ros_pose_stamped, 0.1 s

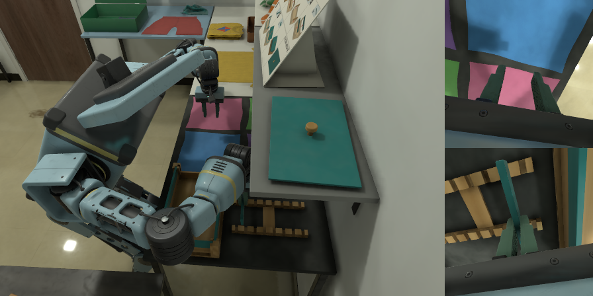R 526 -96 77, 9 -1 -100, -100 -5 -9, 7. L 357 288 131, 0 0 -100, -100 -4 0, 40. Base. Camera 563 -700 910, -12 71 -70, 99 14 -3
right_pose: {position: {x: 0.5257, y: -0.0956, z: 0.0767}, orientation: {x: -0.722, y: 0.690, z: -0.033, w: 0.028}}
right_gripper: {position: 0.0068}
left_pose: {position: {x: 0.3570, y: 0.2883, z: 0.1311}, orientation: {x: -0.721, y: 0.692, z: -0.001, w: 0.001}}
left_gripper: {position: 0.0401}
base: {forward: 0.0000, left: 0.0000, turn_left: 0.000}

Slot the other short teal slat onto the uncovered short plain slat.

right_pose: {position: {x: 0.5050, y: -0.0887, z: 0.0867}, orientation: {x: -0.722, y: 0.690, z: -0.041, w: 0.037}}
right_gripper: {position: 0.0000}
left_pose: {position: {x: 0.3568, y: 0.2883, z: 0.1315}, orientation: {x: -0.721, y: 0.692, z: -0.001, w: 0.001}}
